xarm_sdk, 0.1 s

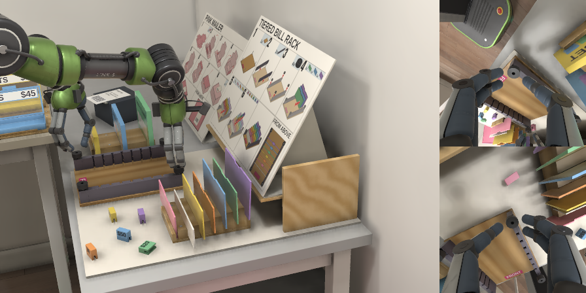R 614 -42 85, -1 -12 -99, -34 -93 12, 31, tips 0 -25 145, 12 23 146, -12 23 146. L 398 137 86, -1 -22 -97, 83 53 -13, 32, tips 0 25 146, 12 -24 146, -12 -24 146. Base. Camera 352 -1324 691, 25 88 -41, 95 -29 -5
right.set_servo_cartesian([614.0, -42.0, 84.7, 173.4, -2.1, -20.0])
right.set_gripper_position(210)
right.move_thumb(0.0, -24.9, 145.5)
right.move_index(11.5, 23.4, 146.4)
right.move_middle(-11.5, 23.4, 146.2)
left.set_servo_cartesian([398.0, 137.2, 86.2, -172.1, 10.4, 124.0])
left.set_gripper_position(214)
left.move_thumb(0.0, 25.1, 145.6)
left.move_index(11.5, -23.8, 146.2)
left.move_middle(-11.5, -23.7, 146.4)
base.move(0.0, 0.0, 0.0)

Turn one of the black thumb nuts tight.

right.set_servo_cartesian([613.9, -41.1, 86.0, 169.9, -1.8, 6.2])
right.move_thumb(0.0, -24.9, 145.4)
right.move_index(11.5, 23.2, 146.4)
right.move_middle(-11.5, 23.5, 146.1)
left.set_servo_cartesian([397.5, 137.7, 85.6, -169.4, 9.1, 146.5])
left.move_thumb(0.0, 25.1, 145.5)
left.move_index(11.5, -23.7, 146.2)
left.move_middle(-11.5, -23.6, 146.4)
base.move(0.2, 0.0, 0.0)
